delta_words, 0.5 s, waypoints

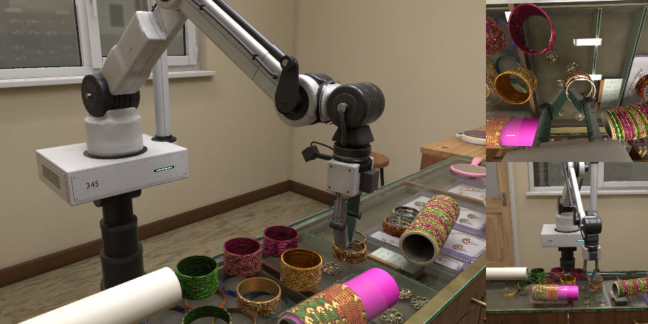R 188 345 663, 0 100 0, 65 0 76, 6. Camera 1252, 0 28 96, 100 0 0

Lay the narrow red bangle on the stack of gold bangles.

R left 1 down 13 near 1 close 6
